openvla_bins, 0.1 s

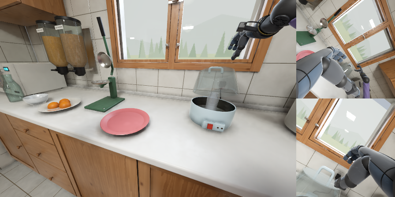R 380 -209 448, 4 54 84, 35 -80 50, 59, tips 17 3 106, 26 77 107, 7 77 107. L -168 -222 92, 99 -12 7, 9 11 -99, 83, tips 17 11 104, 26 -92 107, 7 -92 107. Camera 317, 0 -93 -35

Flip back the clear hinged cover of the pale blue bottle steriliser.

128 132 119 140 133 132 184 128 128 128 128 128 128 128 128 128 128 128 128 128 128 128 255 128 128 128 128 128 128 128 128 128
